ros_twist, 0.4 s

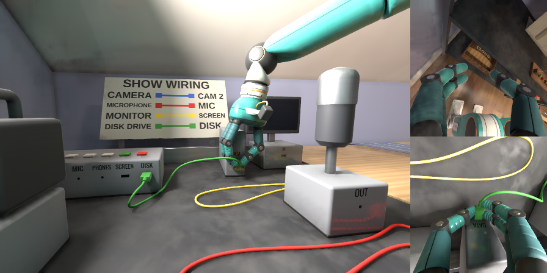R 550 -257 827, 6 19 -98, 9 98 19, 8, tips 0 -13 144, 12 12 146, -12 13 146. L 236 236 547, 68 -18 -71, 23 -87 44, 40, tips 0 29 145, 12 -28 146, -12 -28 146. Base. Camera 176 -32 937, 93 -35 -12, -35 -94 0

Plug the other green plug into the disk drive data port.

right_twist: {linear: {x: -0.018, y: 0.004, z: 0.003}, angular: {x: 0.00, y: 0.00, z: 0.00}}
right_gripper: {position: 0.000}
right_thumb: {thumb_x: 0.000, thumb_y: 0.000, thumb_z: 0.000}
right_index: {index_x: 0.000, index_y: 0.000, index_z: 0.000}
right_middle: {middle_x: 0.000, middle_y: 0.000, middle_z: 0.000}
left_twist: {linear: {x: 0.000, y: 0.000, z: 0.000}, angular: {x: 0.00, y: 0.00, z: 0.00}}
left_gripper: {position: 0.040}
left_thumb: {thumb_x: 0.000, thumb_y: 0.000, thumb_z: 0.000}
left_index: {index_x: 0.000, index_y: 0.000, index_z: 0.000}
left_middle: {middle_x: 0.000, middle_y: 0.000, middle_z: 0.000}
cmd_vel: {linear: {x: 0.001, y: 0.000}, angular: {z: 0.001}}
